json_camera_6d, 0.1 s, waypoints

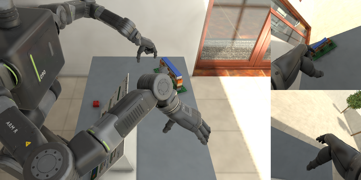R 154 134 723, 0 73 68, 99 10 -11, 96, tips 15 -12 123, 21 106 124, 4 106 125, -13 107 122, -28 104 102. L 62 -169 1224, 1 73 69, -93 26 -26, 55, tips 15 1 124, 15 -95 125, 6 -44 74, -10 -40 66, -22 -39 59. Base. Camera 1688, 0 -73 -69
{"right": {"position": [0.154, 0.134, 0.723], "rotation": [0.147, -0.675, 0.723, 0.989, 0.103, -0.105], "gripper": 0.096, "thumb": [0.015, -0.012, 0.123], "index": [0.021, 0.106, 0.124], "middle": [0.004, 0.106, 0.125], "ring": [-0.013, 0.107, 0.122], "little": [-0.028, 0.104, 0.102]}, "left": {"position": [0.062, -0.169, 1.224], "rotation": [0.370, 0.636, -0.677, -0.929, 0.265, -0.259], "gripper": 0.055, "thumb": [0.015, 0.001, 0.124], "index": [0.015, -0.095, 0.125], "middle": [0.006, -0.044, 0.074], "ring": [-0.010, -0.040, 0.066], "little": [-0.022, -0.039, 0.059]}, "base": [0.000, 0.000, 0.000]}

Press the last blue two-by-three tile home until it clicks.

{"right": {"position": [0.154, 0.134, 0.723], "rotation": [0.149, -0.677, 0.721, 0.989, 0.106, -0.106], "gripper": 0.096, "thumb": [0.015, -0.012, 0.123], "index": [0.021, 0.106, 0.124], "middle": [0.004, 0.106, 0.125], "ring": [-0.013, 0.107, 0.122], "little": [-0.028, 0.104, 0.102]}, "left": {"position": [0.051, -0.155, 1.221], "rotation": [0.370, 0.639, -0.675, -0.929, 0.253, -0.269], "gripper": 0.054, "thumb": [0.016, 0.000, 0.124], "index": [0.015, -0.095, 0.125], "middle": [0.006, -0.044, 0.074], "ring": [-0.010, -0.040, 0.066], "little": [-0.021, -0.039, 0.059]}, "base": [0.001, 0.000, 0.000]}
